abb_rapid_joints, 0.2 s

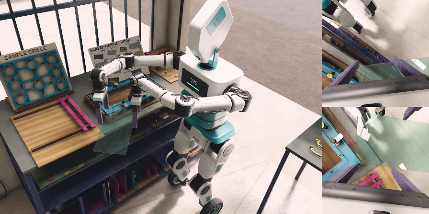R joints 85 39 -72 73 84 -103 -106, 552 -272 119, -3 2 -100, 65 76 -1, 127. L joints 96 -13 -90 69 95 -90 42, 410 -149 115, 1 -2 -100, 65 76 -1, 127. Torso joints 369. Base. Camera 1033 869 1123, -48 -62 -61, -81 59 4
T_ROB_R: MoveAbsJ [84.7,38.8,-72.5,73.5,83.7,-103.2,-105.9], vmax, fine, tool0;
T_ROB_R: g_MoveTo 127.3;
T_ROB_L: MoveAbsJ [96.1,-13.1,-89.6,69.0,95.3,-89.8,41.7], vmax, fine, tool0;
T_ROB_L: g_MoveTo 127.0;
Set_torso [369.0];
Set_base [0.0,0.0,0.0];

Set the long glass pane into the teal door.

T_ROB_R: MoveAbsJ [84.1,39.0,-71.8,74.5,86.4,-103.9,-106.0], vmax, fine, tool0;
T_ROB_R: g_MoveTo 127.1;
T_ROB_L: MoveAbsJ [96.7,-13.0,-89.6,69.4,93.1,-87.5,41.5], vmax, fine, tool0;
T_ROB_L: g_MoveTo 126.8;
Set_base [0.0,0.0,-4.5];
